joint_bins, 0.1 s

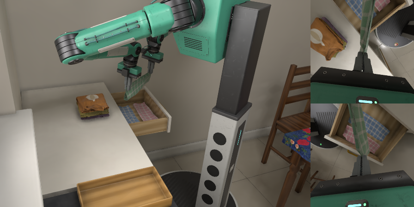R joints 66 32 -102 120 54 -80 -5, 409 -83 966, 9 1 -100, 98 15 9, 2. L joints 64 45 -104 129 50 -79 10, 370 162 966, 8 2 -100, -99 -14 -8, 3. Torso joints 836. Base. Camera -490 1203 1633, 48 -73 -49, -81 -58 7

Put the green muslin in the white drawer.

129 127 127 121 130 133 115 4 125 125 129 125 127 126 136 6 128 128 128 128
